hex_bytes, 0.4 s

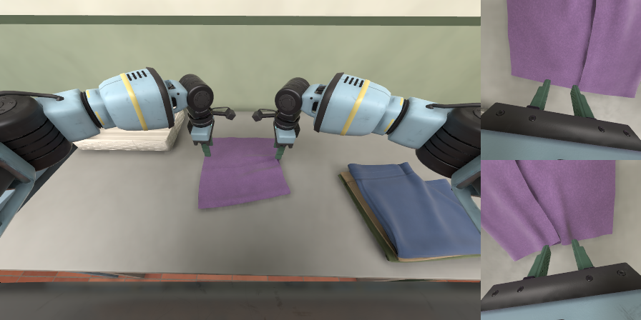R 133 414 392, 0 100 5, 3 -5 100, 42. L -112 408 397, 0 100 5, -4 5 -100, 40. Base. Head 0 50. Camera 481, 0 77 64, 100 0 0

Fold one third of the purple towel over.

7FA76880481F80577FAC97FC8C67FB7EF7F8765ADA800800800800800
